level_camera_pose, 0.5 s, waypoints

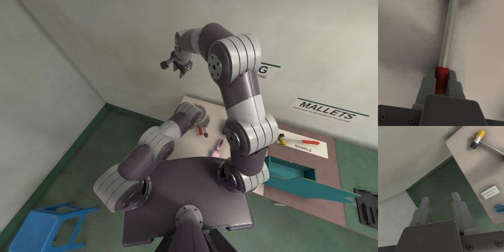R -51 486 574, -17 91 37, 66 39 -64, 36. L 77 877 484, -5 91 42, 99 -1 12, 20. Base. Camera 907, 0 88 47, 100 0 0
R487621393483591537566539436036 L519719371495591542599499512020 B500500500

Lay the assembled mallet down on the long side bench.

L519719372495590543599499512000
